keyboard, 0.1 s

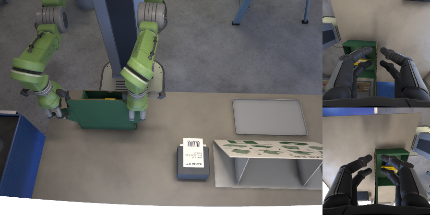R -363 891 445, 7 100 1, 3 -1 100, 18, tips 19 -16 147, 18 18 146, -18 18 146, -18 -20 146. L -88 892 437, -8 100 1, 1 1 -100, 18, tips 19 17 147, 18 -17 147, -18 -18 146, -18 17 147. Base. Camera 1898, 0 89 45, 100 0 0

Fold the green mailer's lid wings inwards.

R> x9 thumb 0 1 0 index 0 -1 0 middle 0 -1 0 ring 0 1 0 L> x9 thumb 0 -1 0 index 0 1 0 middle 0 1 0 ring 0 -1 0
